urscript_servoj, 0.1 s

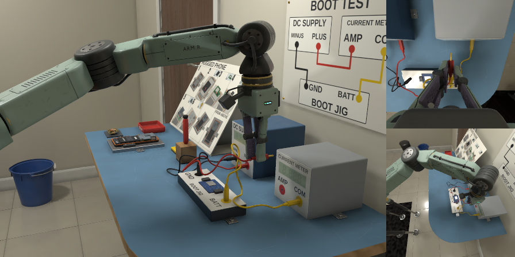R joints -31 110 88 73 -106 -95 -42, 830 -72 131, 6 1 -100, -1 -100 -1, 11. Torso joints 574. Base. Camera 416 -742 408, 35 90 -27, 93 -37 -1
servoj([-0.5476, 1.9181, 1.5320, 1.2739, -1.8454, -1.6644, -0.7392])
rq_move(232)
set_torso([0.574])
set_base([0.000, 0.000, 0.0000])

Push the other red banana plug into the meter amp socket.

servoj([-0.5617, 1.8558, 1.5752, 1.3370, -1.7978, -1.5773, -0.7728])
rq_move(255)
set_torso([0.573])
set_base([0.000, 0.000, 0.0001])
